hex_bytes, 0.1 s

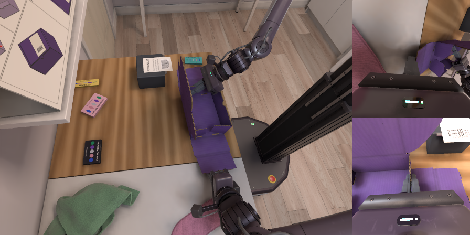R 86 639 458, -73 67 -15, -21 0 98, 2. L 138 643 128, -12 77 63, -13 -64 76, 0. Base. Camera 668, 3 88 47, 100 -4 0

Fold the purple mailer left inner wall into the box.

800800800800800800FFF8008C17B48008597FFF20800800800
